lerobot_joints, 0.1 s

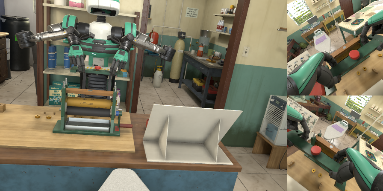R joints 67 50 -63 127 52 -78 67, 434 -66 303, 2 20 -98, 99 14 5, 30, tips 15 24 124, 24 70 126, 6 68 125, -10 43 56, -22 41 51. L joints 63 58 -59 129 55 -75 63, 432 105 302, 1 -21 -98, -99 13 -4, 30, tips 16 -24 124, 23 -70 125, 7 -68 125, -10 -43 56, -22 -41 51. Torso joints 426. Base. Camera 1789 88 630, -94 14 -31, 11 99 12
{"right_j1.pos": 67.1, "right_j2.pos": 50.3, "right_j3.pos": -63.4, "right_j4.pos": 127.4, "right_j5.pos": 51.9, "right_j6.pos": -78.5, "right_j7.pos": 67.4, "right_grip.pos": 32, "right_thumb_x.pos": 15.4, "right_thumb_y.pos": 23.9, "right_thumb_z.pos": 124.2, "right_index_x.pos": 24.2, "right_index_y.pos": 70.3, "right_index_z.pos": 125.6, "right_middle_x.pos": 5.8, "right_middle_y.pos": 68.1, "right_middle_z.pos": 124.9, "right_ring_x.pos": -9.7, "right_ring_y.pos": 43.2, "right_ring_z.pos": 55.7, "right_little_x.pos": -21.9, "right_little_y.pos": 41.4, "right_little_z.pos": 51.2, "left_j1.pos": 63.5, "left_j2.pos": 58.0, "left_j3.pos": -59.2, "left_j4.pos": 129.4, "left_j5.pos": 55.4, "left_j6.pos": -74.9, "left_j7.pos": 63.3, "left_grip.pos": 31, "left_thumb_x.pos": 15.7, "left_thumb_y.pos": -23.9, "left_thumb_z.pos": 124.1, "left_index_x.pos": 23.1, "left_index_y.pos": -70.1, "left_index_z.pos": 125.3, "left_middle_x.pos": 7.1, "left_middle_y.pos": -68.0, "left_middle_z.pos": 124.9, "left_ring_x.pos": -9.9, "left_ring_y.pos": -42.7, "left_ring_z.pos": 55.8, "left_little_x.pos": -22.0, "left_little_y.pos": -41.2, "left_little_z.pos": 50.8, "t1.pos": 426.5, "forward.pos": 0.0, "left.pos": 0.0, "turn_left.pos": 0.0}

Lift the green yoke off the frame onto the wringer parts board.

{"right_j1.pos": 62.2, "right_j2.pos": 51.5, "right_j3.pos": -68.5, "right_j4.pos": 130.1, "right_j5.pos": 44.1, "right_j6.pos": -74.7, "right_j7.pos": 71.2, "right_grip.pos": 16, "right_thumb_x.pos": 17.5, "right_thumb_y.pos": 56.4, "right_thumb_z.pos": 111.8, "right_index_x.pos": 22.1, "right_index_y.pos": 52.3, "right_index_z.pos": 120.6, "right_middle_x.pos": 5.3, "right_middle_y.pos": 54.2, "right_middle_z.pos": 119.8, "right_ring_x.pos": -9.8, "right_ring_y.pos": 42.8, "right_ring_z.pos": 55.7, "right_little_x.pos": -21.3, "right_little_y.pos": 40.6, "right_little_z.pos": 51.9, "left_j1.pos": 56.9, "left_j2.pos": 62.1, "left_j3.pos": -62.3, "left_j4.pos": 132.5, "left_j5.pos": 48.6, "left_j6.pos": -69.0, "left_j7.pos": 65.4, "left_grip.pos": 16, "left_thumb_x.pos": 19.1, "left_thumb_y.pos": -60.3, "left_thumb_z.pos": 109.7, "left_index_x.pos": 21.0, "left_index_y.pos": -49.7, "left_index_z.pos": 119.0, "left_middle_x.pos": 6.0, "left_middle_y.pos": -51.5, "left_middle_z.pos": 118.2, "left_ring_x.pos": -10.0, "left_ring_y.pos": -42.2, "left_ring_z.pos": 55.8, "left_little_x.pos": -21.7, "left_little_y.pos": -41.2, "left_little_z.pos": 50.7, "t1.pos": 427.1, "forward.pos": 0.1, "left.pos": 0.0, "turn_left.pos": 0.0}
